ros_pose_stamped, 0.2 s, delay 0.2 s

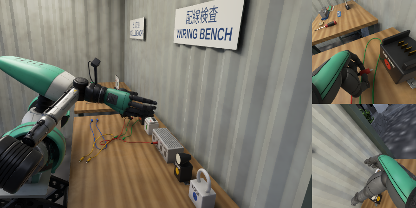R 445 -236 406, 92 34 -21, 33 -94 -8, 96, tips 15 -12 123, 21 106 124, 4 106 125, -13 107 122, -28 104 102. L 557 489 35, 41 0 -91, 0 -100 0, 2, tips 18 -34 106, 18 -58 108, 6 -45 62, -10 -43 56, -22 -42 51. Base. Camera 240 -956 625, 32 90 -30, 95 -32 5
right_pose: {position: {x: 0.4451, y: -0.2359, z: 0.4059}, orientation: {x: -0.771, y: -0.106, z: -0.613, w: 0.136}}
right_gripper: {position: 0.0960}
right_thumb: {thumb_x: 0.0149, thumb_y: -0.0120, thumb_z: 0.1231}
right_index: {index_x: 0.0211, index_y: 0.1056, index_z: 0.1242}
right_middle: {middle_x: 0.0039, middle_y: 0.1063, middle_z: 0.1253}
right_ring: {ring_x: -0.0125, ring_y: 0.1067, ring_z: 0.1216}
right_little: {little_x: -0.0281, little_y: 0.1044, little_z: 0.1022}
left_pose: {position: {x: 0.5574, y: 0.4893, z: 0.0346}, orientation: {x: 0.978, y: 0.002, z: 0.209, w: 0.001}}
left_gripper: {position: 0.0021}
left_thumb: {thumb_x: 0.0180, thumb_y: -0.0341, thumb_z: 0.1059}
left_index: {index_x: 0.0183, index_y: -0.0577, index_z: 0.1082}
left_middle: {middle_x: 0.0064, middle_y: -0.0449, middle_z: 0.0625}
left_ring: {ring_x: -0.0103, ring_y: -0.0432, ring_z: 0.0561}
left_little: {little_x: -0.0219, little_y: -0.0420, little_z: 0.0510}
base: {forward: 0.0000, left: 0.0000, turn_left: 0.000}

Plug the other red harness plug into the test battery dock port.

right_pose: {position: {x: 0.4449, y: -0.2359, z: 0.4059}, orientation: {x: -0.771, y: -0.106, z: -0.613, w: 0.136}}
left_pose: {position: {x: 0.5852, y: 0.4880, z: 0.0339}, orientation: {x: 0.978, y: 0.021, z: 0.209, w: -0.003}}
left_gripper: {position: 0.0000}
left_thumb: {thumb_x: 0.0190, thumb_y: -0.0391, thumb_z: 0.1040}
left_index: {index_x: 0.0191, index_y: -0.0519, index_z: 0.1050}
left_middle: {middle_x: 0.0064, middle_y: -0.0447, middle_z: 0.0631}
left_ring: {ring_x: -0.0104, ring_y: -0.0435, ring_z: 0.0559}
left_little: {little_x: -0.0214, little_y: -0.0417, little_z: 0.0513}
